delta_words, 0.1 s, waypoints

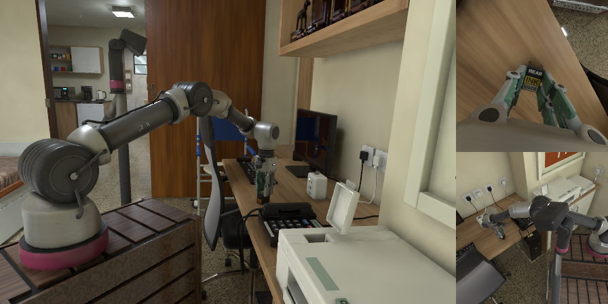R 162 414 1153, 0 100 0, -68 0 73, 31. Camera 471, 0 22 98, 100 -2 0

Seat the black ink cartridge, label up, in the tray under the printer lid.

R up 25 near 2 tipaway 0 close 7
